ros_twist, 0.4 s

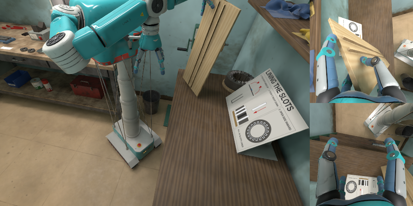R 402 -124 1282, 0 0 -100, 0 100 0, 126, tips 0 -73 123, 72 0 123, 0 72 123, -72 0 123. L 401 279 1435, 59 -19 -79, -32 -95 -1, 3, tips 0 4 122, 75 0 122, 0 -12 123, -85 0 118. Base. Camera 804 -490 1605, -50 50 -71, 69 73 3

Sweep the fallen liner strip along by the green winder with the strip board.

right_twist: {linear: {x: 0.000, y: 0.000, z: 0.000}, angular: {x: 0.00, y: 0.00, z: 0.00}}
right_gripper: {position: 0.126}
right_thumb: {thumb_x: 0.000, thumb_y: 0.000, thumb_z: 0.000}
right_index: {index_x: 0.000, index_y: 0.000, index_z: 0.000}
right_middle: {middle_x: 0.000, middle_y: 0.000, middle_z: 0.000}
right_ring: {ring_x: 0.000, ring_y: 0.000, ring_z: 0.000}
left_twist: {linear: {x: -0.027, y: 0.072, z: 0.032}, angular: {x: 0.02, y: 0.08, z: 0.19}}
left_gripper: {position: 0.000}
left_thumb: {thumb_x: 0.000, thumb_y: 0.000, thumb_z: 0.000}
left_index: {index_x: 0.000, index_y: 0.000, index_z: 0.000}
left_middle: {middle_x: 0.000, middle_y: 0.000, middle_z: 0.000}
left_ring: {ring_x: 0.000, ring_y: 0.000, ring_z: 0.000}
cmd_vel: {linear: {x: 0.000, y: 0.000}, angular: {z: 0.000}}
